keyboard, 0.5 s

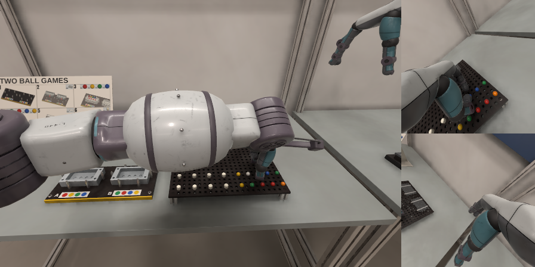R 455 106 564, 0 100 0, -39 0 92, 119, tips 21 -14 152, 30 130 154, 6 130 155. L 175 391 431, 1 100 2, -20 2 -98, 3, tips 25 -41 132, 27 -74 134, 8 -54 92. Base. Head -23 31. Camera 1244, 0 52 86, 100 0 0

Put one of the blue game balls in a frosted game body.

L> a1 f12 z2 thumb 0 -1 0
